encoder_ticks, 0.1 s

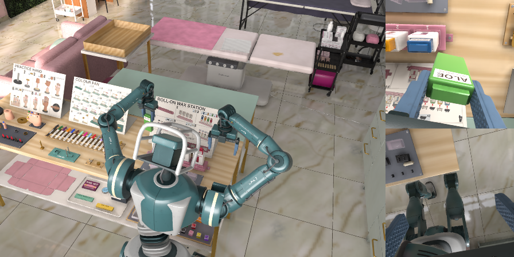R joints 153 42 -109 109 -40 100 -117, 311 -166 390, 0 0 -100, 0 -100 0, 110. L joints 108 41 -93 62 -82 104 10, 564 328 260, 0 1 -100, 20 98 1, 49. Torso joints 350. Base. Camera -857 -374 1466, 74 23 -63, 32 -95 4
3784,2526,804,3288,1594,3184,721,110,3273,2509,990,2749,1110,3234,2159,49,350,0,0,2048

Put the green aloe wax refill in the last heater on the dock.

3784,2526,804,3288,1594,3184,721,110,3275,2456,1006,2802,1133,3235,2310,42,350,0,0,2048
